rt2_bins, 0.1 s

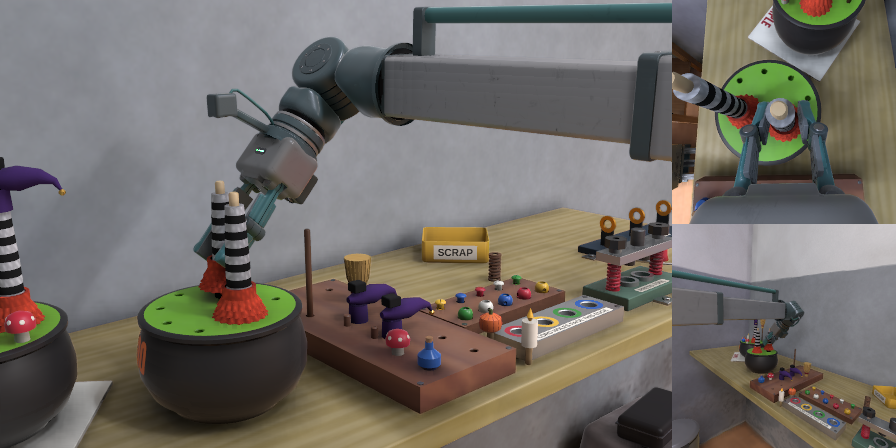R 1002 256 932, 0 68 -73, 100 0 0, 32. Camera 315 629 1152, 77 -59 -24, -61 -79 -3

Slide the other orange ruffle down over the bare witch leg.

0 128 128 127 128 128 128 188
